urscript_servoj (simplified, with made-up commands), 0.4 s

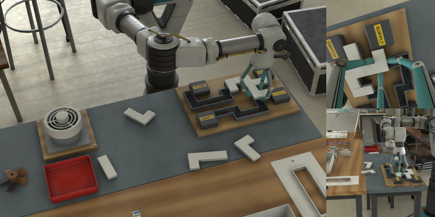R joints 101 -11 -93 80 -85 88 -45, 380 257 39, 0 -1 -100, 72 -69 1, 40, tips 0 -26 199, 22 14 199, -23 13 200. Torso joints 278. Camera 1679 -414 1372, -69 17 -70, 27 96 -3
servoj([1.7547, -0.1974, -1.6193, 1.4039, -1.4810, 1.5289, -0.7825])
rq_move(197)
set_thumb([0.000, -0.026, 0.199])
set_index([0.022, 0.014, 0.199])
set_middle([-0.023, 0.013, 0.200])
set_torso([0.278])

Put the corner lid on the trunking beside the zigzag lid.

servoj([1.7614, -0.1976, -1.6128, 1.4033, -1.4755, 1.5348, -0.7828])
rq_move(191)
set_thumb([0.000, -0.028, 0.199])
set_index([0.025, 0.015, 0.199])
set_middle([-0.025, 0.014, 0.199])
